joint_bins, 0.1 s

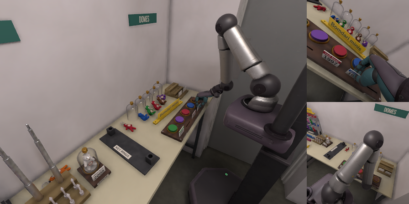R joints 7 48 -21 138 -46 -57 12, 389 -52 899, 11 5 -99, 95 28 12, 0, tips 15 39 124, 23 54 126, 6 53 126, -10 43 56, -22 42 51. Torso joints 778. Base. Camera -43 797 1499, 62 -57 -54, -68 -73 0

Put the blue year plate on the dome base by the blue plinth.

128 121 127 130 124 132 131 28 128 124 128 128 132 128 128 133 128 128 128 130 128 127 129 128 128 128 128
